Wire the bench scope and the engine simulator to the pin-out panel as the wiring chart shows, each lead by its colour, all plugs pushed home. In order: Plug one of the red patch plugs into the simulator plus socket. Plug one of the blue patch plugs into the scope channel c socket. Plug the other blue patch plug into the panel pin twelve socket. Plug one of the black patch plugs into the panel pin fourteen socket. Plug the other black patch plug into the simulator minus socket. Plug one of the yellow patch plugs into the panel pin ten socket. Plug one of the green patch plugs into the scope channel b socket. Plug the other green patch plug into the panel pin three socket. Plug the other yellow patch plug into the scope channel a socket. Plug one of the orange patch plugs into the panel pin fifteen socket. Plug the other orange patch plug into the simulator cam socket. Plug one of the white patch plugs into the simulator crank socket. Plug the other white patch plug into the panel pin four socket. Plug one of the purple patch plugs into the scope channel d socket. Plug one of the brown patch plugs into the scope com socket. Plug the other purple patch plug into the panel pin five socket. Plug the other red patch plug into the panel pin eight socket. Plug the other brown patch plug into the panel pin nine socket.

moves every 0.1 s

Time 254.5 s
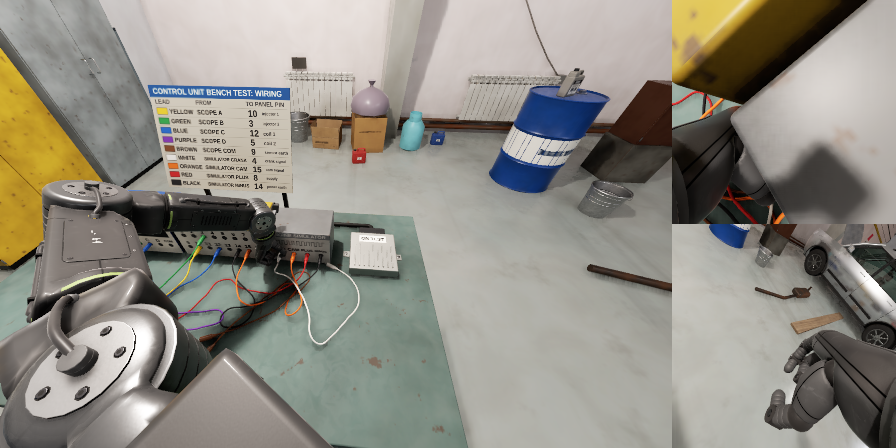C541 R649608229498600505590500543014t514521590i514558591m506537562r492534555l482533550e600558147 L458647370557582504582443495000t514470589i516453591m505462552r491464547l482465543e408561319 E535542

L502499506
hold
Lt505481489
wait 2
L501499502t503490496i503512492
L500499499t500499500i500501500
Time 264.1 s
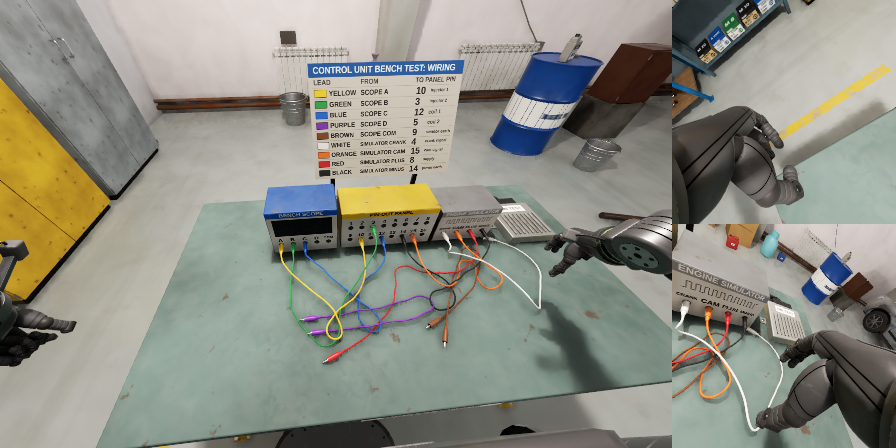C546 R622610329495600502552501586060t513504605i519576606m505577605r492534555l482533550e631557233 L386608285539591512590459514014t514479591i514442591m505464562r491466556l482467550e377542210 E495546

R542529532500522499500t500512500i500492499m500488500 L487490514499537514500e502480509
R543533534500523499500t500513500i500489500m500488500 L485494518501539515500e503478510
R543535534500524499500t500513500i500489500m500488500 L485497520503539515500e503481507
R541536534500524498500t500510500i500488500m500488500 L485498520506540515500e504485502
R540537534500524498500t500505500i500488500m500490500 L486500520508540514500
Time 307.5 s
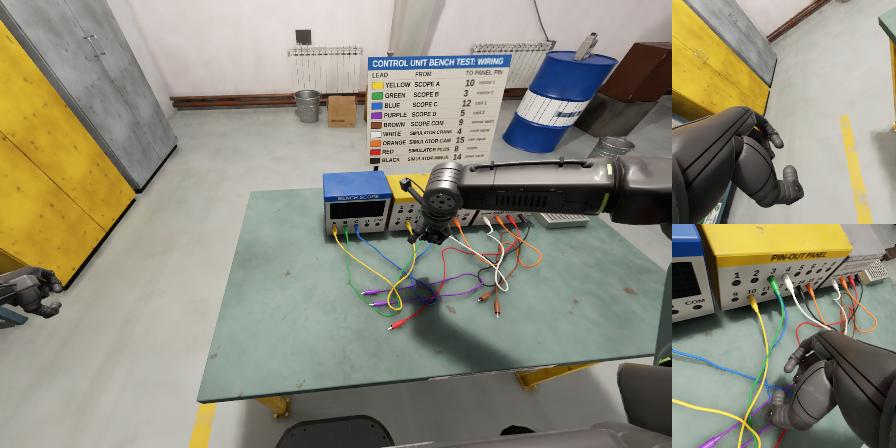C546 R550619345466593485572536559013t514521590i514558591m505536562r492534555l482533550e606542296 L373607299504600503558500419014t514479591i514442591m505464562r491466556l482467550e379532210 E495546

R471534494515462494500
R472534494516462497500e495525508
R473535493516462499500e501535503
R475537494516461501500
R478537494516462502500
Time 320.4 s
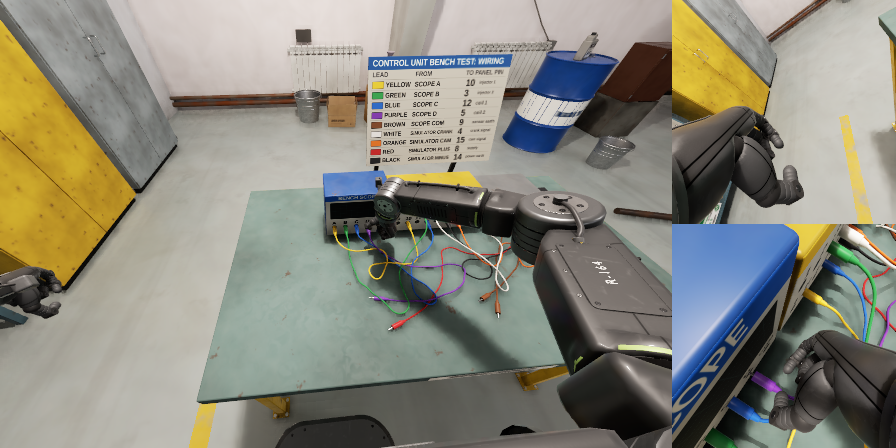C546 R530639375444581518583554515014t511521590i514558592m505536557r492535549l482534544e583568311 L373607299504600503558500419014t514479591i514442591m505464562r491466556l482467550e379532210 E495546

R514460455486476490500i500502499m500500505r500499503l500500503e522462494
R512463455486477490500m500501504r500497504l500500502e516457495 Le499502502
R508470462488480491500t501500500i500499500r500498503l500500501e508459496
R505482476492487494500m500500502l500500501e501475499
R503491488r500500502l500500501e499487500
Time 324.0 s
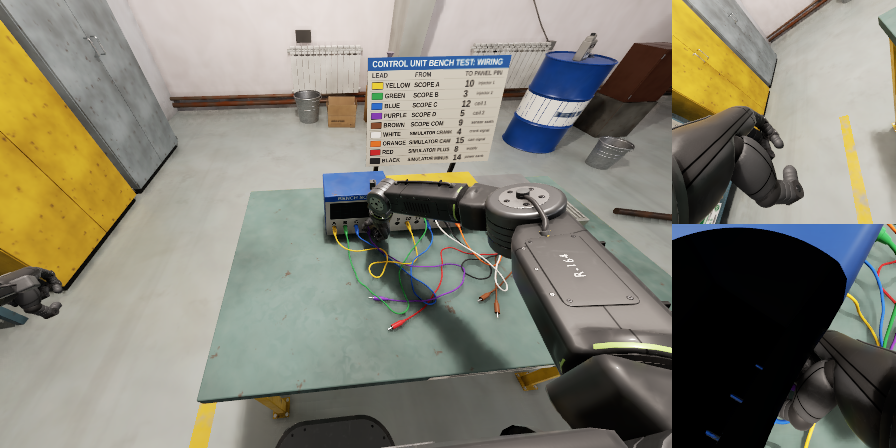C546 R526646379442580516582557508000t513530589i516547591m505536559r492534552l483533547e573567315 L373607299504600503558500419014t514479591i514442591m505464562r491466556l482467550e379532210 E495546

R498499506m500500497r500500498l500500498
R497499506i505479484r500500498l500500498
R498498506
R498498506m500500498r500500498l500500498
R500498505
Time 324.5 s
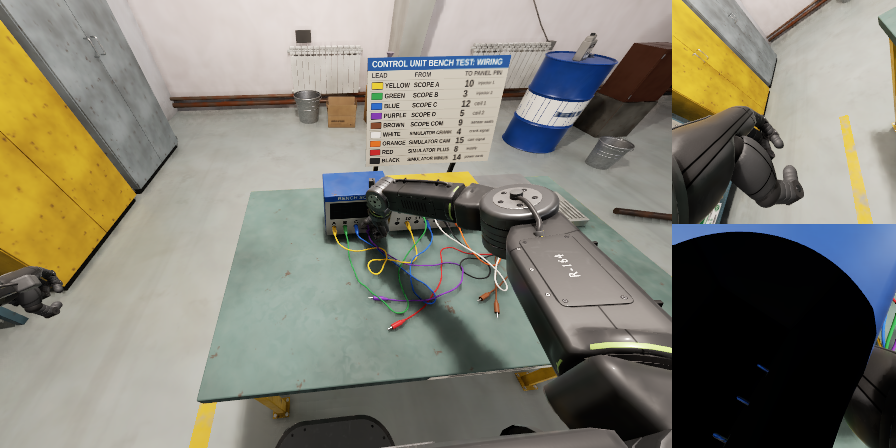C546 R525646381442580516581557508000t513530589i515547591m505537555r492534549l482533544e571568315 L373607300504600503558500419014t514479591i514442591m505464562r491466556l482467550e379532210 E495546

R500499505
Rm500501499r499501499l500501499
hold
hold
R500499501t503510495i502488493
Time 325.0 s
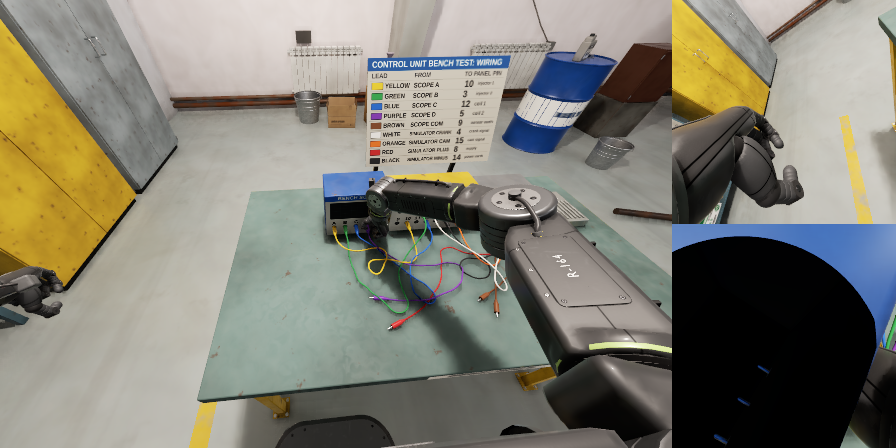C545 R525646381442580517581557508000t512530589i515547591m505537553r491535548l482534543e571568315 L373607300504600503558500419014t514479591i514442591m505464562r491466556l482467550e379532211 E495546

R501499498t501500500i500499500m500499500r501499500l500499500
R501499497t500499500i500501500
Rt500498500i499501500
R504495496t500498500i500501500
R508489492500499500500t500497500i499502500
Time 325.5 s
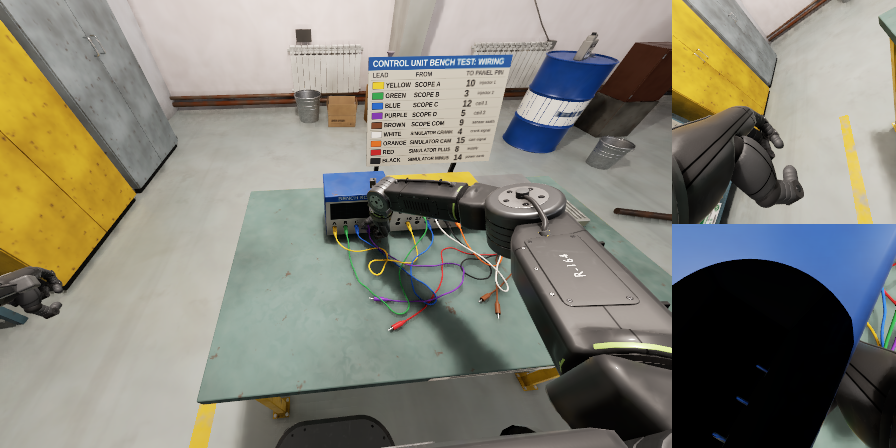C546 R526645380442580517581557508004t512527589i515550592m505537553r492534548l482533543e573567314 L373607299504600503558500419014t514479591i514442591m505464562r491466556l482467550e379532209 E495546

R512481485498494498500t500492501i498509499m500500504r499500503l500500502
R515474476496488495500t501494501i499508499m500500505r500499503
R516466464493482492500m500501506r499501504l501499505
R516461455492478491500i500501500m500500505r500500504e529468489 Le499502501
R512463455492479491500t501500500r500500502l500500502e525469489
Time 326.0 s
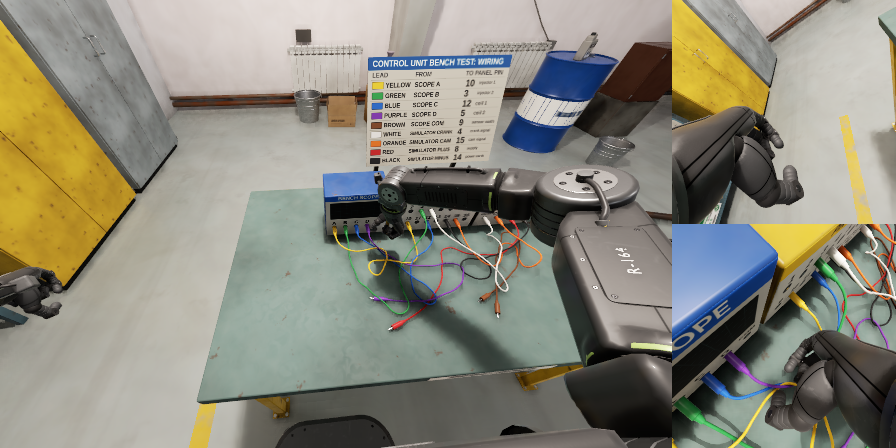C546 R532632366448586499583551523014t513521590i514558591m505537561r492533553l482532548e584557311 L373607299504600503558500419014t514479591i514442591m505464562r491466556l482467550e379532209 E495546

R509471462493482493500m500500502r500500502l500500502e517473491
R505483476495489495500e506482496
R503492489497494498500m500500501r500500502
Rl500500501
Rr500500501
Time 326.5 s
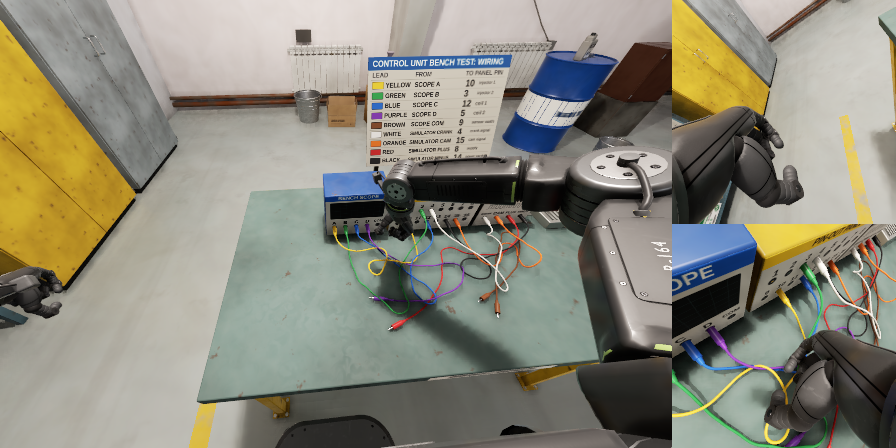C546 R534626358454588488582547531014t514521590i514558591m505536562r492533555l482532550e589549309 L373607299504600503558500419014t514479591i514442591m505464562r491466556l482467550e379532210 E495546

hold
R502497498500498499500
R505488497502489498500
R511478496504478497500
R525474491506467496500
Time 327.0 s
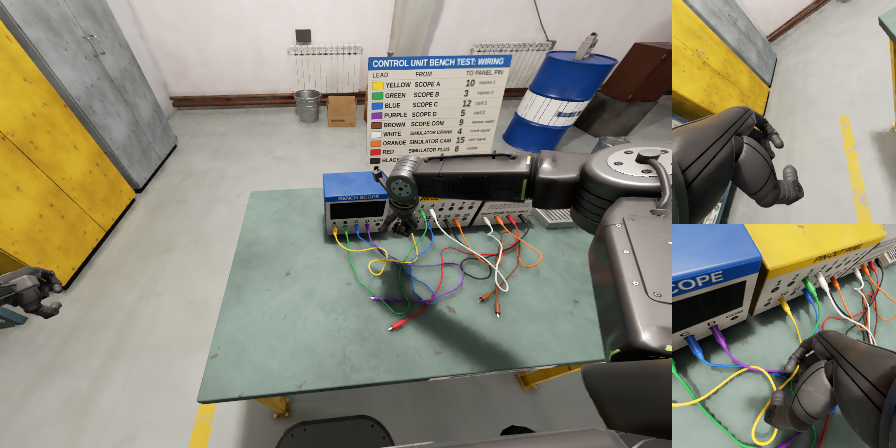C546 R537621357459590483577544546014t514521590i514558591m505536562r492533555l482532550e591547307 L373607299504600503558500419014t514479591i514442591m505464562r491466556l482467550e380532209 E495546

R539475486508460495500
R549483481509456496500e549493461
R554491479509454497500
R554499478509454498500
R554504478510454499500
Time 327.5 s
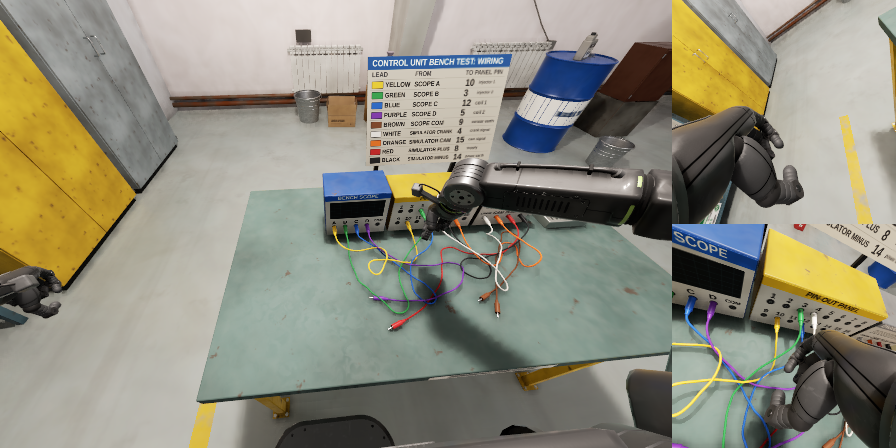C546 R559616349478594475531531590014t514521590i514558591m505536562r492533555l482532550e612545290 L373607299504600503558500419014t514479591i514442591m505464562r491466556l482467550e379532210 E495546

R554509477510455501500
R554513477510455503500
R553518477509454504500
R551522478509454505500
R549527478508454506500
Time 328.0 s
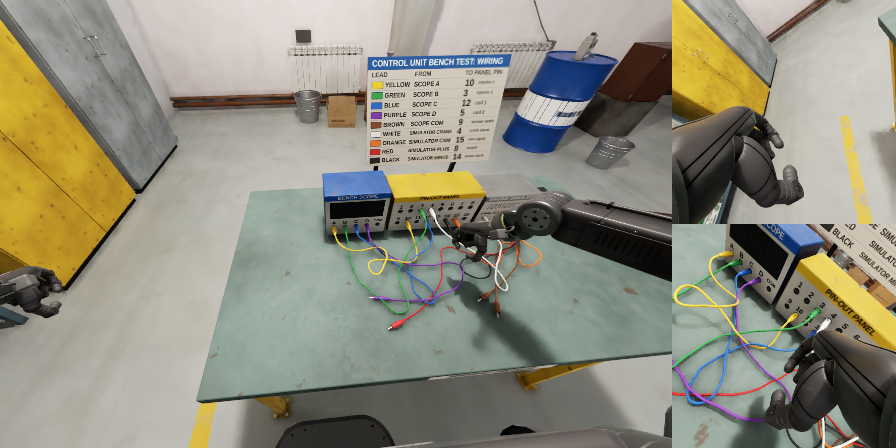C546 R582623340490597478463517591014t514521590i514558591m505536562r492533555l482532550e627555266 L373607300504600503558500419014t514479591i514442591m505464562r491466556l482467550e379532210 E495546

R546532479507455507500
R540538481507454508500
R532543483506455509500
R520541487504460509500
R510534492503468508500
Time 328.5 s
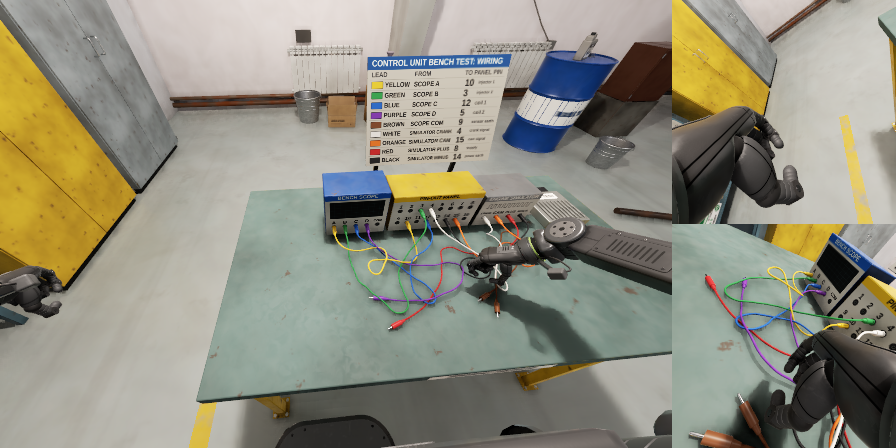C546 R598641332491597479413503549014t514521590i514558591m505536562r492533555l482532550e626560268 L373607300504600503558500419014t514479591i514442591m505464562r491466556l482467550e379532210 E495546

R503521495502480505500
hold
hold
R500500499
hold
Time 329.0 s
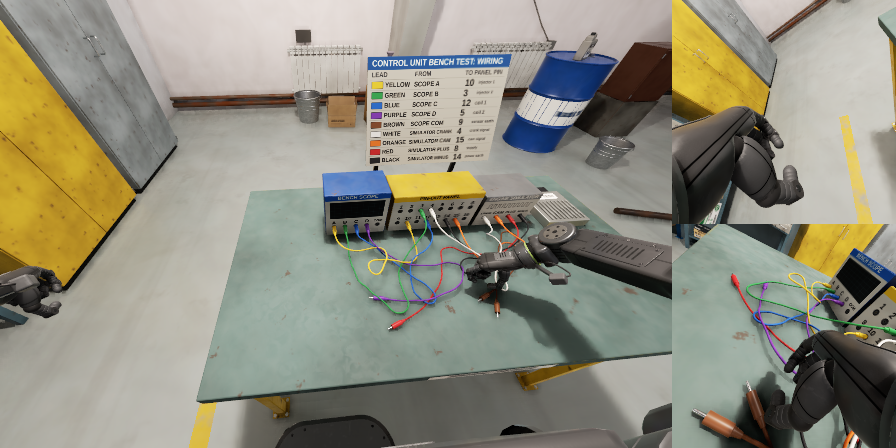C546 R598645332491597479408499538014t514521590i514558591m505536562r492533555l482532550e624562273 L373607299504600503558500419014t514479591i514442591m505464562r491466556l482467550e379532210 E495546

hold
hold
hold
R508501488500499500500
R516503479500498500500
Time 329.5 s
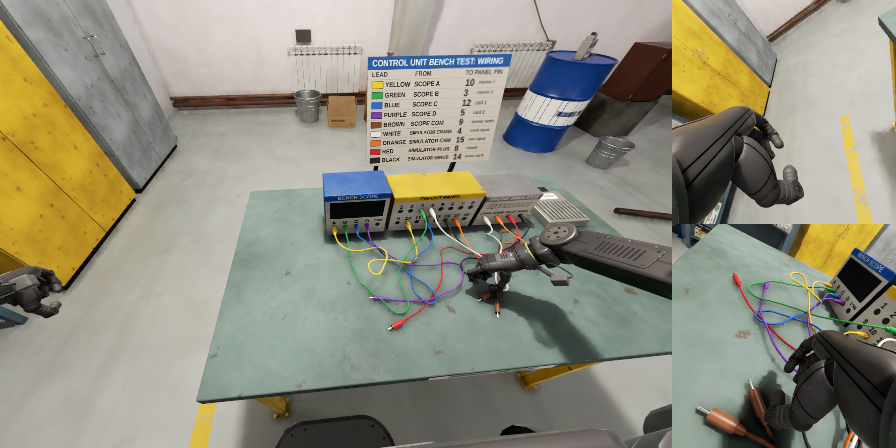C546 R600645330491597479407500538014t514521590i514558591m505536562r492533555l482532550e624562272 L373607299504600503558500419014t514479591i514442591m505464562r491466556l482467550e379532210 E495546

R519506474
R518508477
R515511480500499500500
R513512483
R508513488
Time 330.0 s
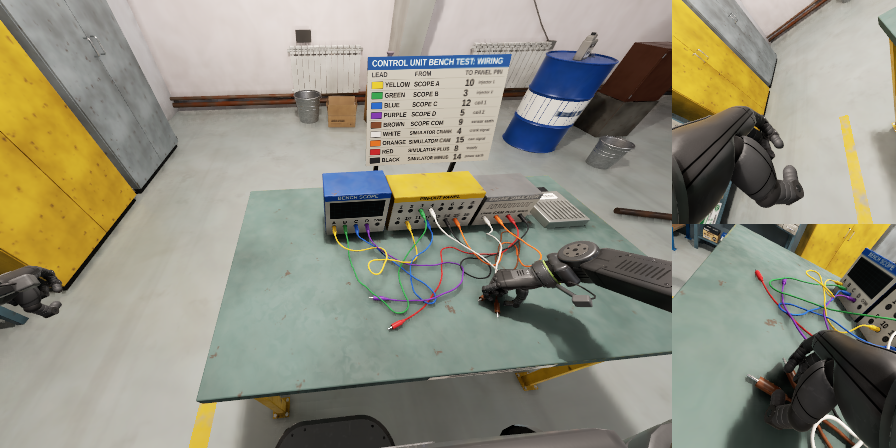C546 R607650321491597479407499536014t514521590i514558591m505536562r492533555l482532550e626563267 L373607300504600503558500419014t514479591i514442591m505464562r491466556l482467550e379532210 E495546

R504514494
R501513498
R500510500
R500506499
R500502499
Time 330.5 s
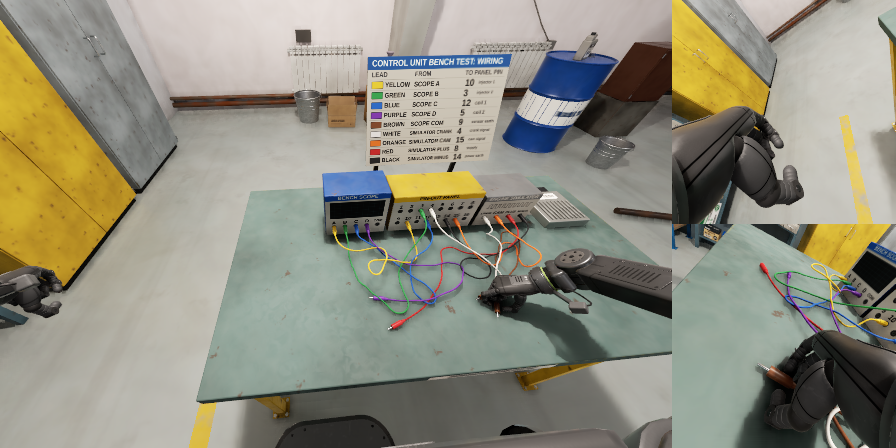C546 R608654320491597479407499536014t514521590i514558591m505536562r492533555l482532550e625565268 L373607300504600503558500419014t514479591i514442591m505464562r491466556l482467550e379532210 E495546

Rt500501501
hold
hold
hold
R499499499500499500500i500499501
R499498499t500504501i500495501
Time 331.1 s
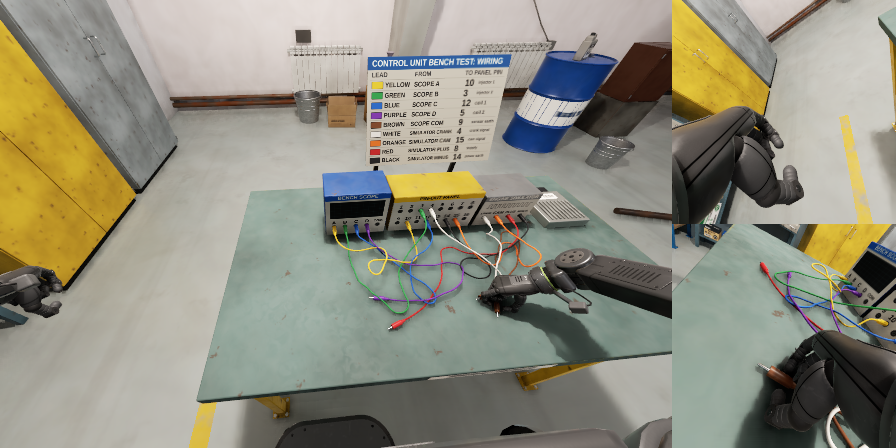C546 R608654320492597479407500536013t514522590i514557591m505536562r492533555l482532550e625565269 L373607300504600503558500419014t514479591i514442591m505464562r491466556l482467550e379532210 E495546

R500498499
Rt501504500i501495500
Ri501494500
Ri501494500
Rt500502500i501494500
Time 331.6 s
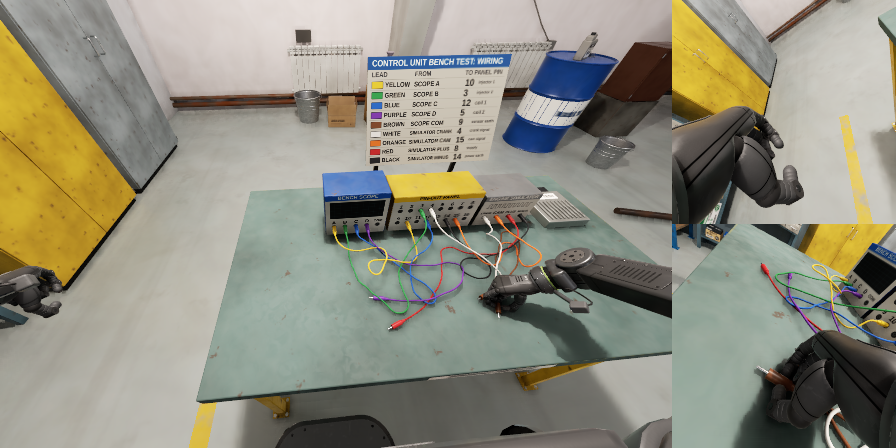C546 R607654320492597479406500535004t515526591i515549592m505536562r492533555l482532550e625565268 L373607300504600503558500419014t514479591i514442591m505464562r491466556l482467550e379532210 E495546

Rt499501500
R500498499t500507496i501492495m500500499r500500499l500501499
R500497499t502516490i503485488m500500497r500500498l501501498
Rt503522485i505480483r500500497
Rt503521487i505481485m500500497l501500498
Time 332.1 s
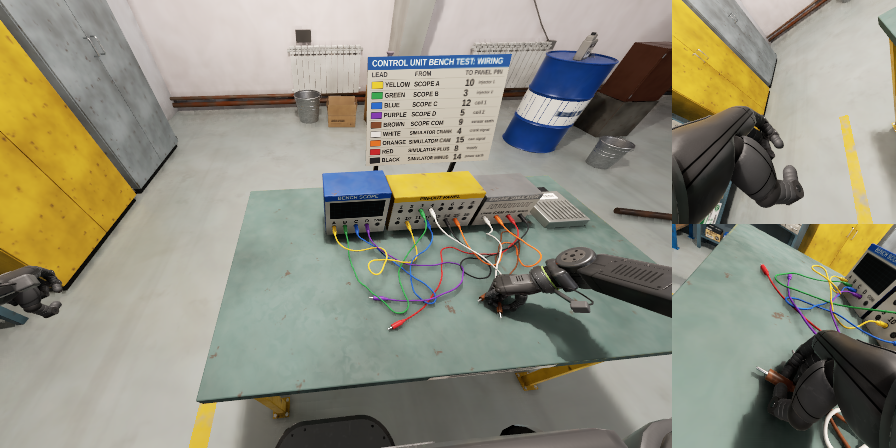C546 R607653320492597479406500535001t515528589i516546591m506536560r492533554l482533548e626565268 L373607300504600503558500419014t514479591i514442591m505464562r491466556l482467550e379532210 E495546

Rt503522487i505480485m500500497r500500498l500500498
Rr500500498l500500498
Ri505479484m500500497r500500498l500500498
hold
Rm500500497r500500498l500500498
R499499500
hold
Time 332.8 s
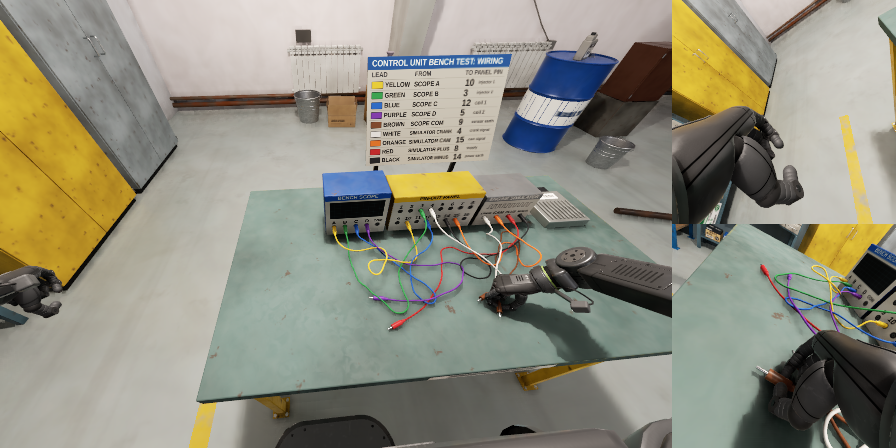C546 R607653320492597479406500535000t515529590i516546592m506537554r492533549l482533544e626565268 L373607300504600503558500419014t514479591i514442591m505464562r491466556l482467550e379532210 E495546

Rt503521485m500501499r500501498l500501499
hold
hold
R500496499
R500491499t503521486i505479483m500500499r499501499l500501499
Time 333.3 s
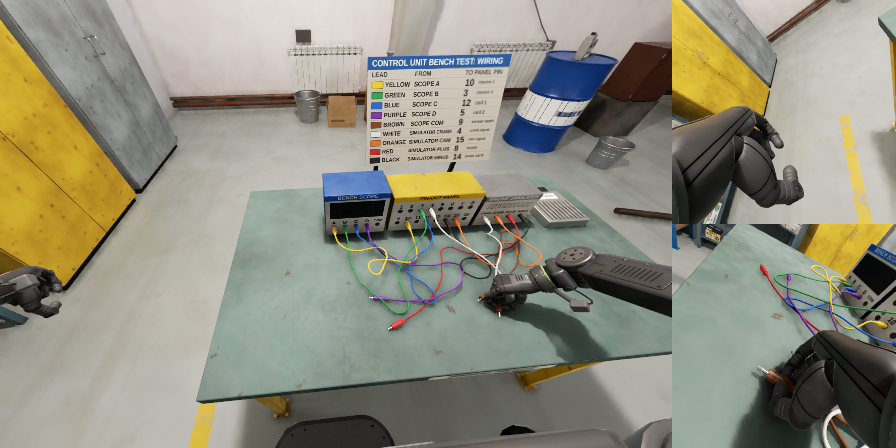C546 R607653320492597479406500535000t515529590i516546592m506537553r492534548l482534543e626564268 L373607300504600503558500419014t514479591i514442591m505464562r491466556l482467550e379532210 E495546

R499483499
R499477499500501500500
R498468500499508499500
R497460501498516497500
R493448503497527495500
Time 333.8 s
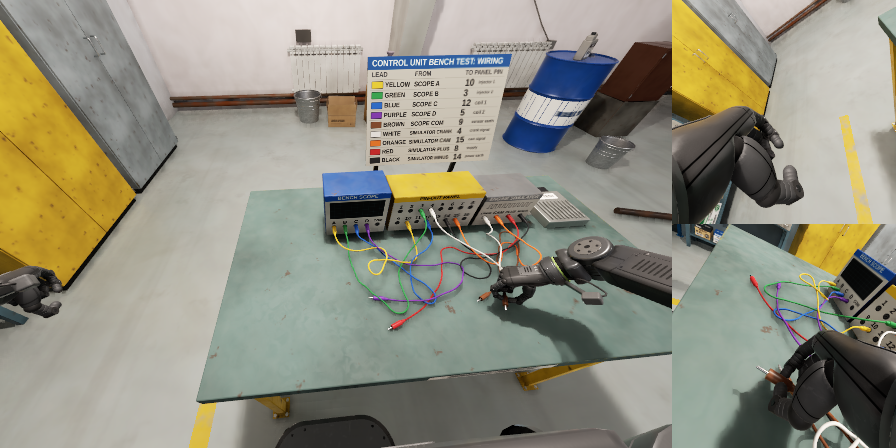C546 R607642321492597479410502543000t515529590i516546592m506537552r491535547l482535542e628561260 L373607299504600503558500419014t514479591i514442591m505464562r491466556l482467550e379532210 E495546

R487438505496535493500
R479434509494540493500
R471436513493542494500
R462442518492543495500
R455450523491544496500
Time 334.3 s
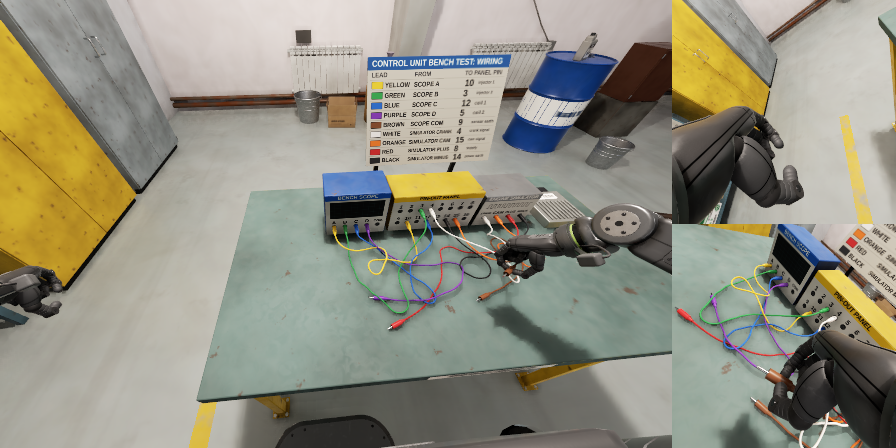C546 R597615325489596476449516585000t515529590i516546592m506537552r491535547l482535542e631557246 L373607300504600503558500419014t514479591i514442591m505464562r491466556l482467550e379532210 E495546

R448460527491544497500
R443470529491544498500
R439482531490544500500
R438493532490544501500
R439506532491543502500e472497571
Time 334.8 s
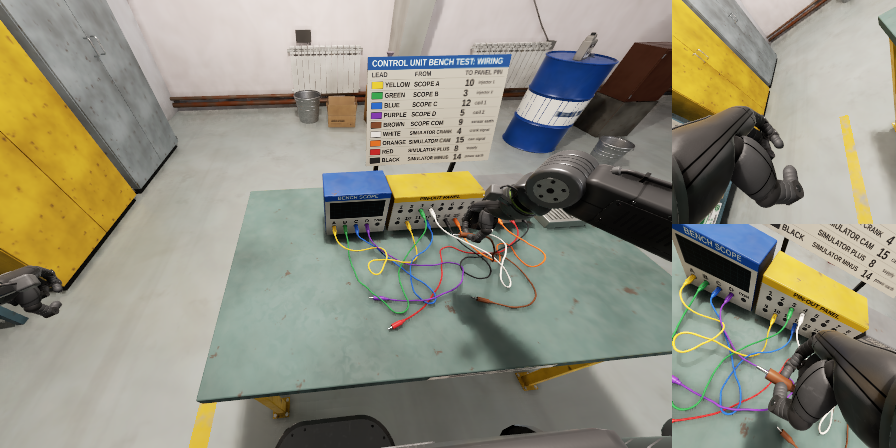C546 R571602338474593473513531594000t515529590i516546592m506537552r491535547l482535542e626556268 L373607300504600503558500419014t514479591i514442591m505464562r491466556l482467550e379532210 E495546

R440517531492543503500e465494568 Le500498501
R444529530492543505500e460489562
R450538528492544506500e455488558
R459547526493544506500e458498548
R466554523494544507500e459511541
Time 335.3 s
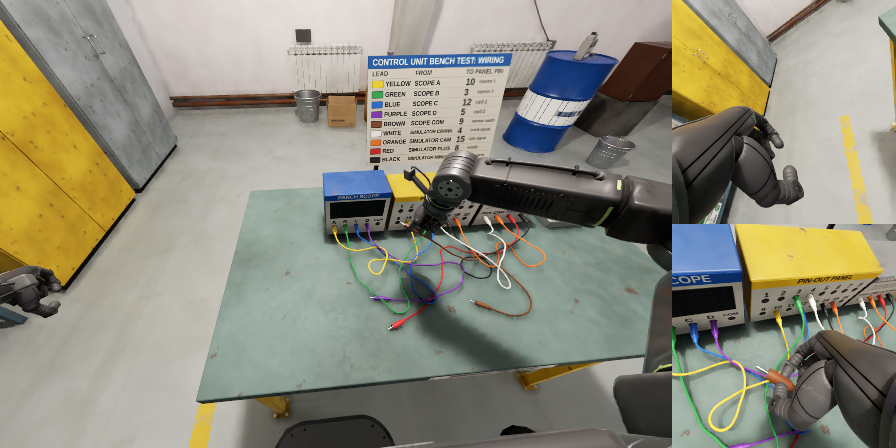C546 R546615352454587484564545563000t515529590i516546592m506537552r491535547l482535542e609552295 L373606299504600503558500419014t514479591i514442591m505464562r491466556l482467550e380532210 E495546

R474562519496544508500
R481566515497543509500
R490560510498538508500
R496548507499531507500
R499530508500519504500
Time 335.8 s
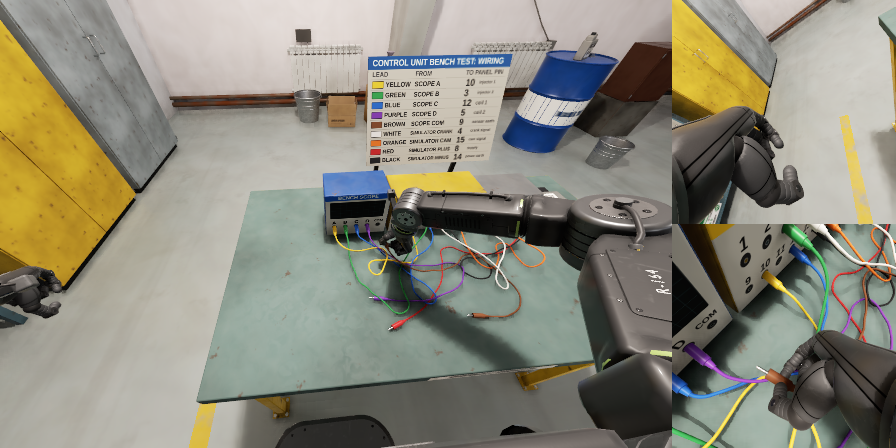C546 R537641359442581511582556514000t515529590i516546592m506537552r491535547l482535542e596565304 L373607299504600503558500419014t514479591i514442591m505464562r491466556l482467550e380532209 E495546

R500515510501509502500
R501505508
hold
hold
hold
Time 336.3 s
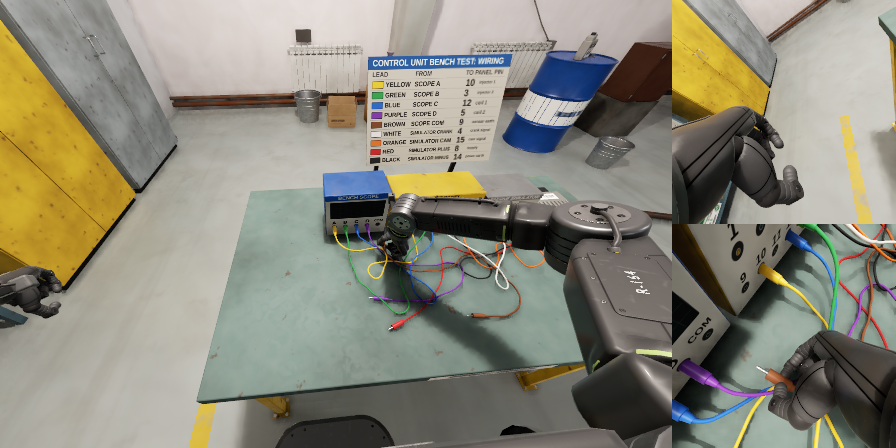C546 R536645363442580517581557508000t515529590i516546592m506537552r491535547l482535542e593568306 L373607299504600503558500419014t514479591i514442591m505464562r491466556l482467550e379532210 E495546

hold
hold
R502499499
hold
R502500499
R501500499
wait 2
R500500507499501500500
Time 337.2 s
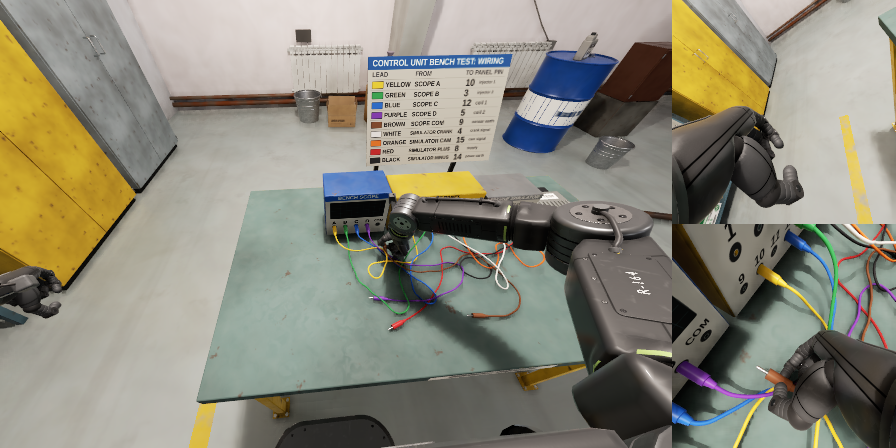C546 R537645363442580517581557508000t515529590i516546592m506537552r491535547l482535542e593568305 L373607299504600503558500419014t514479591i514442591m505464562r491466556l482467550e379532210 E495546

R499500516498501500500
R498500524
R497500527498501500500
R498499525
R499499520
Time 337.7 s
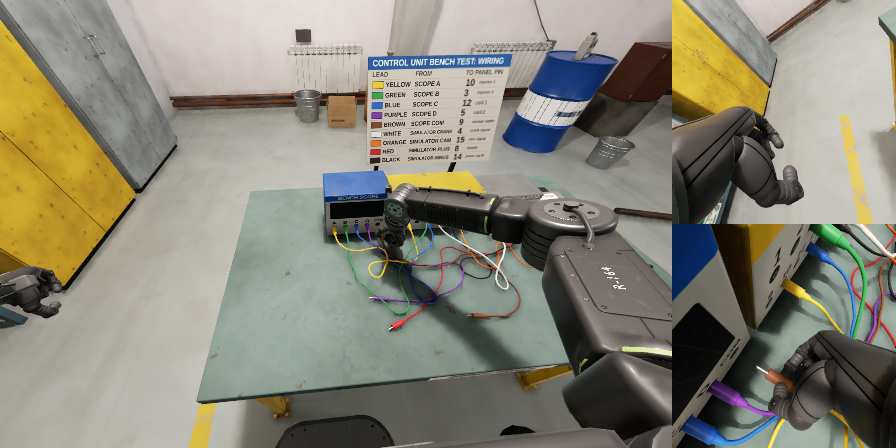C546 R536645372442580515582558505000t515529590i516546592m506537552r491535547l482535542e586569309 L373607299504600503558500419014t514479591i514442591m505464562r491466556l482467550e379532210 E495546

R500499515
R500500510
R500500508
R500499506
R500499506
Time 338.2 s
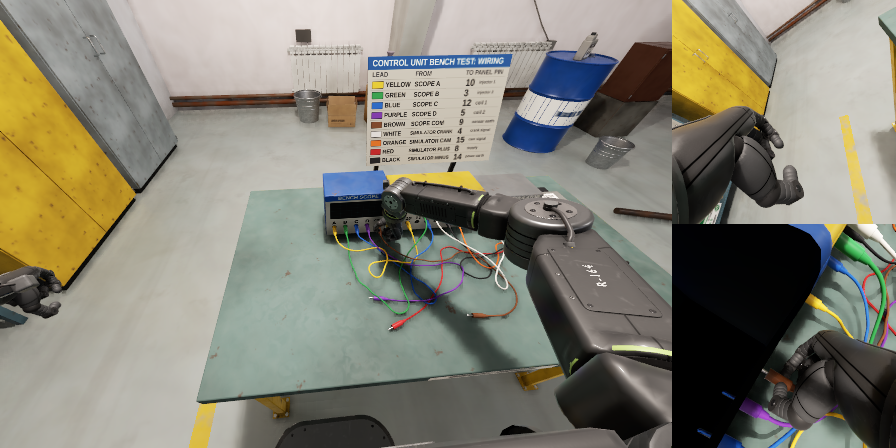C546 R535645378442580515582557505000t515529590i516546592m506537552r491535547l482535542e581571311 L373607299504600503558500419014t514479591i514442591m505464562r491466556l482467550e380532210 E495546

R500499506
R499499506
R499499506
R499499505
hold
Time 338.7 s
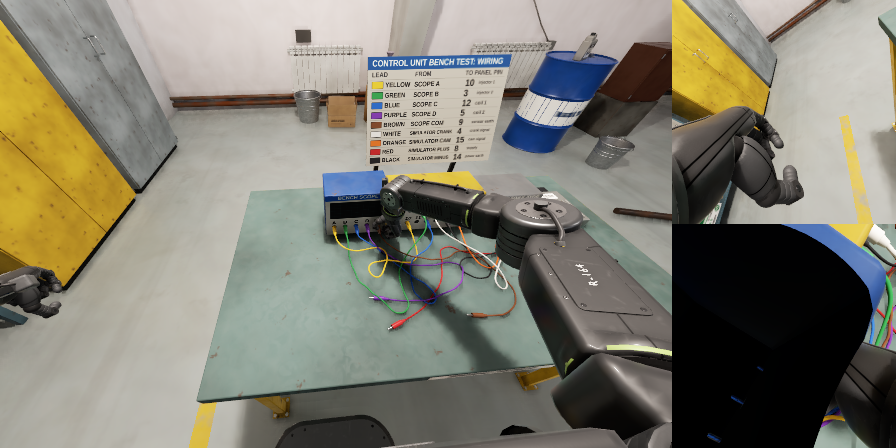C546 R535645380443581515582557505000t514529590i516546592m506537552r491535547l482535542e578571312 L373607299504600503558500419014t514479591i514442591m505464562r491466556l482467550e379532210 E495546

hold
hold
R500499503
R499499504
R498499505
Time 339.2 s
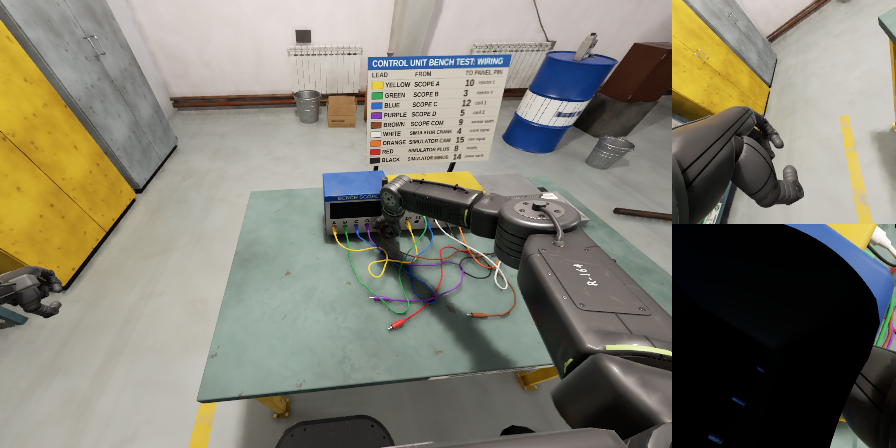C546 R535645381443581515582557505000t514529590i516546592m506537552r491535547l482535542e578572312 L373607300504600503558500419014t514479591i514442591m505464562r491466556l482467550e379532210 E495546

R498499506
R498499506
R497498506
R497498506
R498498505
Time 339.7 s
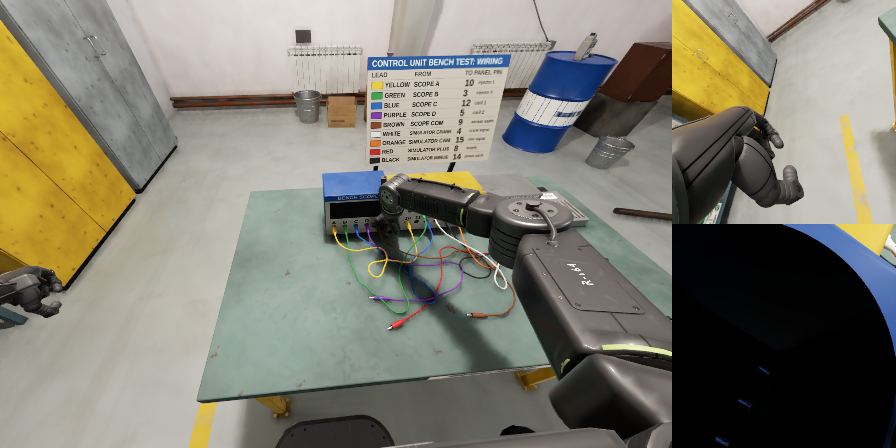C546 R534645382443581515582557505000t513529589i515547592m506537552r491535547l482535542e576572313 L373607300504600503558500419014t514479591i514442591m505464562r491466556l482467550e379532210 E495546

R499498504
R499499505
hold
R498499505t507520487r500501500
hold
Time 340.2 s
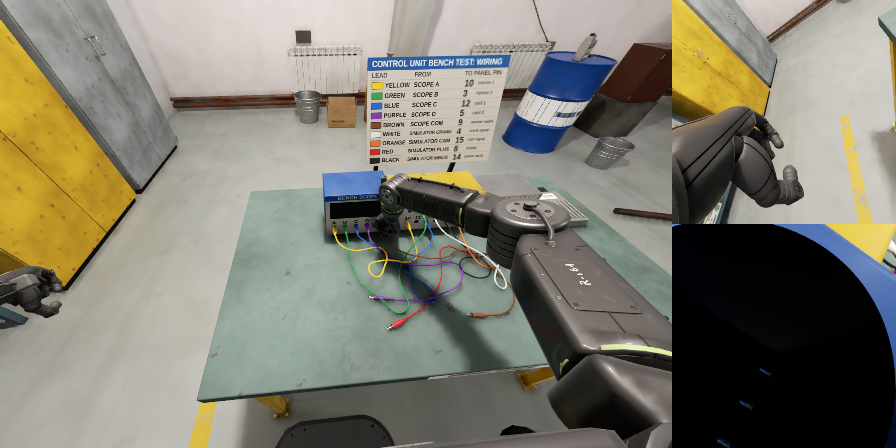C545 R534645383443581515582557505000t512529589i515547592m506537552r491536547l482535542e575572313 L373607300504600503558500419014t514479591i514442591m505464562r491466556l482467550e379532211 E495546

Rt505520487
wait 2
R499499501t503511494i503488492
R501499498t501500500i500499500
R501500497t501499500i500501500
R501499497t501498500
